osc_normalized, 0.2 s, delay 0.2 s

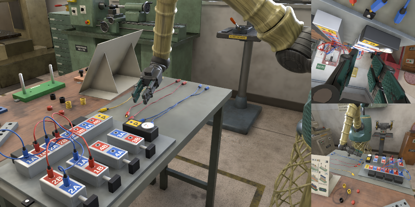R 466 -628 127, 82 44 -36, -47 88 0, 33. Camera 1036 171 548, -57 -71 -42, -77 63 -1

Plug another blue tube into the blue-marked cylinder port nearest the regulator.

[-0.085, -0.027, -0.089, 0.012, -0.042, -0.221, 0.42]
